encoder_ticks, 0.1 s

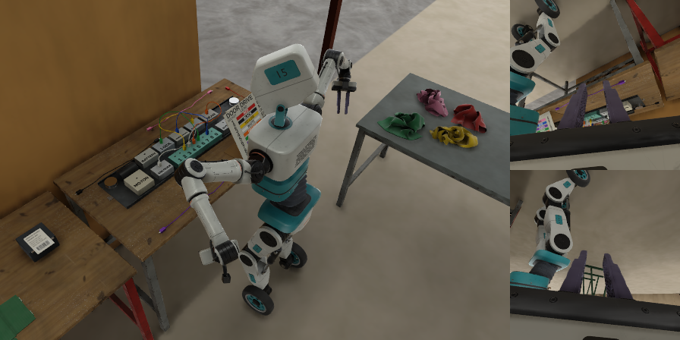R joints -17 121 -76 66 -14 95 157, 17 -614 151, -38 60 -70, -85 -53 0, 31. L joints 150 53 52 96 55 109 -7, -4 555 226, 50 -30 -81, 52 86 0, 31. Torso joints 376. Base. Camera -546 1159 1496, 37 -59 -72, -82 -57 5
1859,3429,1181,2804,1889,3128,3839,31,3759,2655,2637,3136,2671,3286,1963,31,376,0,0,2048

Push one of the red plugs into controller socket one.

1861,3430,1179,2805,1890,3127,3838,31,3757,2655,2637,3136,2671,3285,1963,31,376,10,1,2120
